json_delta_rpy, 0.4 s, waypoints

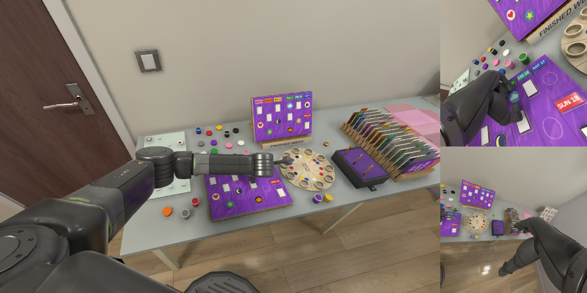R 365 -320 583, 0 0 -100, 100 0 0, 96, tips 15 -12 123, 21 106 124, 4 106 125, -13 107 122, -28 104 102. L 517 66 20, -2 -1 -100, -85 -53 2, 17, tips 17 -24 107, 17 -69 107, 7 -43 74, -10 -40 66, -21 -39 60. Base. Head 20 46. Camera 75 26 644, 64 24 -72, 35 -94 -1

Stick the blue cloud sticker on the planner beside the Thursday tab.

{"right": {"position": {"x": 0.5, "y": -0.5, "z": -0.3}, "rotation": {"roll": 0.2, "pitch": 0.2, "yaw": 0.0}}, "left": {"position": {"x": -1.2, "y": -0.8, "z": 7.6}, "rotation": {"roll": -0.1, "pitch": 0.1, "yaw": 0.0}, "grip": 0.18, "thumb": {"thumb_x": 0.0, "thumb_y": -0.3, "thumb_z": 0.3}, "index": {"index_x": 0.0, "index_y": -1.8, "index_z": 0.1}, "middle": {"middle_x": 0.0, "middle_y": -0.1, "middle_z": -0.3}, "ring": {"ring_x": -0.1, "ring_y": 0.0, "ring_z": -0.4}, "little": {"little_x": -0.1, "little_y": -0.1, "little_z": -1.6}}, "base": {"forward": -0.2, "left": 0.2, "turn_left": 0.0}}
